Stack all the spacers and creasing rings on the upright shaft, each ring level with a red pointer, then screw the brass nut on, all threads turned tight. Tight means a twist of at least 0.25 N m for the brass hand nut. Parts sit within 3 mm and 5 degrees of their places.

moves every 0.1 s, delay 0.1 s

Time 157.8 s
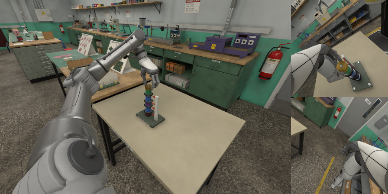C532 R650553253500600500575500566104t509490633i525612635m507613635r489613631e637542159 L506585411500600500424500565031t515474634i524424635m505430634r489453560e437559366 E549532

Lt500466488i499518495m501510496
L497499496500502501500t500477493i499512497m500507497
L499498497500503501500t500494499i500503500m500502500
L499498497500505502500t500501500i500499500m499500500e511498504
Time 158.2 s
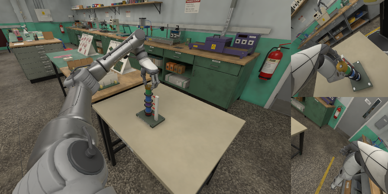C532 R650552253500600500575500566104t509490633i525612635m507613635r489613631e637542159 L506585411501600500425500566032t514475634i525424635m506428635r489453560e438560367 E549532

L498498495500506502500m500499500
L498498494500498501500i500499500e495494500
L498499496500475501500t500499500i500499500m501500500e472489490
L498499498500454501500t500501499i500496500m500497500e454481481
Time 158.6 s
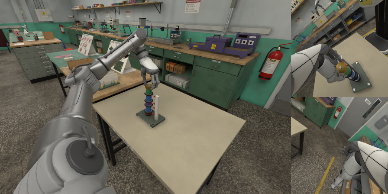C532 R650552253500600500575500566104t509490633i525612635m507613635r489613631e637542160 L506584411499600500427500568038t514479634i525423635m506426635r489453560e437557367 E549532

L498498498501445500500t499504500i500493500m500491500r500502504
L498498498501445499500i500495500m501491499r500503507
L499499498501446499500t500502500i501498500m501493499r500503507
L501499499501447499500i501501500m501499500r500501506
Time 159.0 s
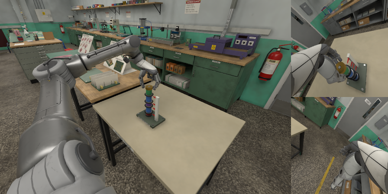C532 R651553254500600500575500566104t509490633i525612635m507613635r489613631e638543160 L506585411498600499400498501048t513481634i525417635m506418635r489455564e418546357 E549532

L501499498501449499500t500499500r500501504
L500499498501451499500r500500503
L500499498501450499500
L500500499502446499500t500499500i500501500m500501500r500500501
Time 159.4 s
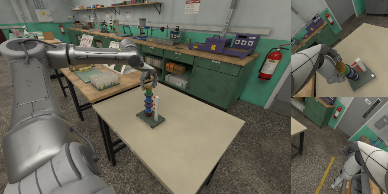C532 R651553254500600500575500566104t509490633i525612635m507613635r489613631e637543160 L506585411498600497426497433048t513481634i526418635m507417635r489457570e412529349 E549532

L500500500502444499500t501496500i500505500m500504500
L500499500502445500500t501493500i500508500m500507500
L501498499501463501500t502490500i500510500m500510500
L501497498501484501500t502490500i499500500m500510500
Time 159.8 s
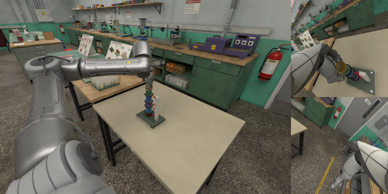C532 R651553254500600500575500566104t509490633i525612635m507613635r489613631e638543160 L506585411502600498496498400041t514478634i526421636m507421635r489457571e419547358 E549532

Lt500495499i499503499m500502499
L499498497t501482495i498509497m499508496r500500497
Lt503470489i498518495m499516492
L500498499501506501500t503469489i498519495m499518493r500500497
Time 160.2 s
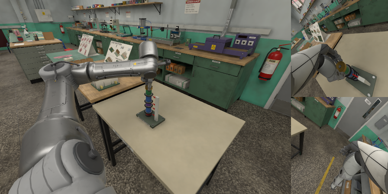C532 R651553253500600500575500566104t509490633i525612635m507613635r489613631e637543160 L506585411501600499510499401036t515474634i526422636m507421636r489457571e423550360 E549532

L500498498502514502500t503468489i498521495m499520493r500500497
L499497498502518501500t503468489r500500497
L500498498501518500500t503468488r500500497
L501498498500513499500t503468488i498521494m500517494r500499497
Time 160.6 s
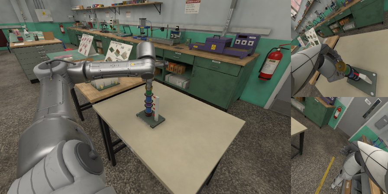C532 R651553254500600500575500566104t509490633i525612635m507613635r489613631e638543160 L506585411499600501491501400032t515473634i526423636m506425635r489457566e418546357 E549532

Lt502468489m500516494r500499497
Lt502468489r500499497
Lt502468489
Lt502468488r500499498
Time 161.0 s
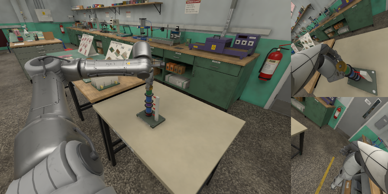C532 R651553254500600500575500566104t509490633i525612635m507613635r489613631e638543160 L506585411499600500483500401032t515473634i525423636m506425635r489455562e417544356 E549532

L501498498500507500500t502468488
L499499498500515499500t502468488r500499499e491481489
L499499498500519499500t502468488m501515494r499499499
L500498498500520499500t501468488m501514494
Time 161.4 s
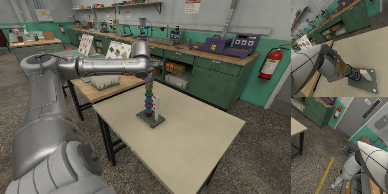C532 R651553254500600500575500566104t509490633i525612635m507613635r489613631e638543160 L506585411500600500474500403032t515473634i526423636m505426635r489454561e415540354 E549532

L500498498500514499500t501468489
Lt501468488
L502498497t501469489
L502498497500501500500t501469488m501513495
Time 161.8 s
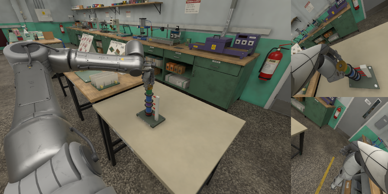C532 R651552254500600500575500566104t509490633i525612635m507613635r489613631e638542160 L505585411500600500457500410031t515472633i527423636m505427634r488454560e413532349 E549532

Lt501468488
Lt501469488i497522493
Lt500473491i497519495m501511496
L503498496t500488497i499508498m500505498
L505497496t500501500i499500500m499500500
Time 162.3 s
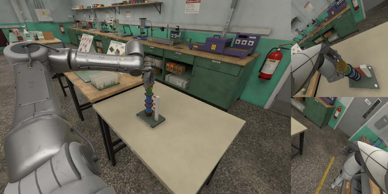C532 R651552254500600500575500566104t509490633i525612635m507613635r489613631e638542160 L505585411500600500457500410031t515472633i527423636m506427634r488454560e413532350 E549532

Li500499500m500499500
L504496496m501500500
L502489497t500498500
L499480499t500500499i500498500m500501499
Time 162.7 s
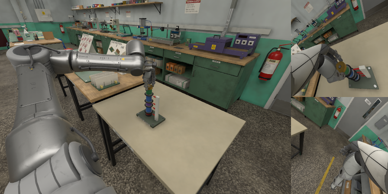C532 R651552254500600500575500566104t509490633i525612635m507613635r489613631e638542160 L507584411500600500456500410037t514476634i527422636m505423635r488454560e413534351 E549532

L492471503500504500500t499504500i500495500m500498499r500501502
L485466508500509500500t499509500i499492500m501491500r500501505
L476467515500512500500t498511501i499491500m501488501r501502508
L469470521500514500500r501502507e497470482
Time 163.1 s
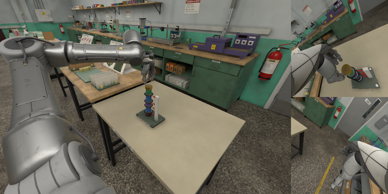C532 R651552254500600500575500566104t509490633i525612635m507613635r489613631e637542160 L504574413500600500450500413044t514479634i526417636m505420635r488455562e412526347 E549532

L464476525500514499500r501501505e497484488
L461482527500514499500r500501504e498496495
L463487525500514500500
L468489521501515501500
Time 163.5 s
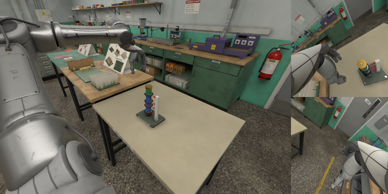C532 R651552254500600500575500566104t509490633i525612635m507613635r489613631e637542161 L490563423501600500433500425059t512487634i526411636m506412635r490456570e411516341 E549532

L477492515501515501500m501500500
L483494510500514501500
L491497504500509501500
L497498500
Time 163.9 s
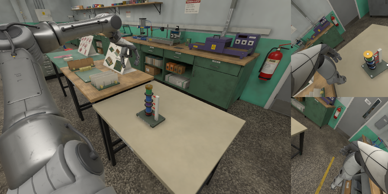C532 R651552254500600500575500566104t509490633i525612635m507613635r489613631e638542160 L479560431501600500418501443059t512487634i526411636m507412635r489457571e412523345 E549532

L499498498
L500498498500500500500
hold
hold
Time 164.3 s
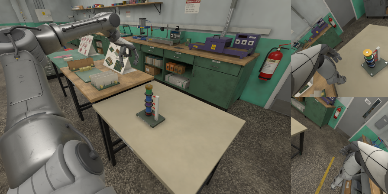C532 R651552254500600500575500566104t509490633i525612635m507613635r489613631e637542161 L478559432501600500417500444059t512487634i526411636m507412635r489457571e412523345 E549532

hold
L499499498
hold
hold
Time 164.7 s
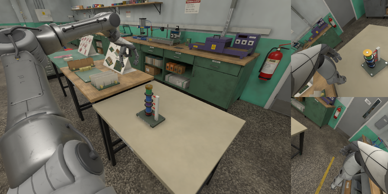C532 R651552254500600500575500566104t509490633i525612635m507613635r489613631e638542160 L479560432501600500417500444059t512487634i526411636m507412635r489457571e412523345 E549532

hold
hold
hold
hold
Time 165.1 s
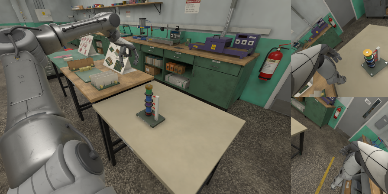C532 R651552254500600500575500566104t509490633i525612635m507613635r489613631e638542160 L478560432501600500417500444059t512487634i526411636m507412635r489457571e412523345 E549532

done
